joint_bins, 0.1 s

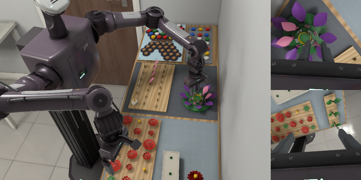R joints -23 135 28 112 -71 36 138, 442 -308 378, 0 0 -100, 0 -100 0, 110. L joints 76 45 -89 71 -75 -5 77, 558 298 116, 3 -4 -100, -61 -79 2, 25. Torso joints 797. Base. Camera 756 -654 1191, -35 59 -73, 91 40 -11

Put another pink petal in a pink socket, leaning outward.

128 128 128 128 128 128 128 255 130 117 125 109 130 134 111 50 128 128 128 128
